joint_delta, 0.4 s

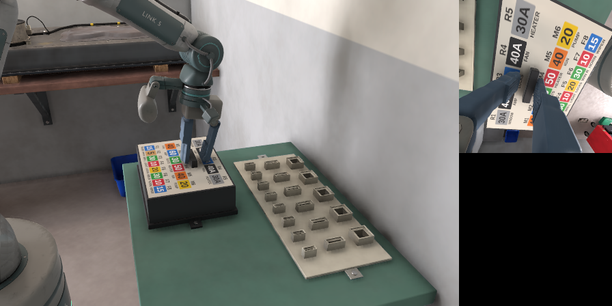R joints -25 18 106 3 63 -77, 444 204 890, -15 -2 -99, -97 -17 15, 29. Torso joints 20. Base. Camera 449 -644 1336, 10 88 -46, 99 -11 0

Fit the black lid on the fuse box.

R499495496500510501501 B500500500
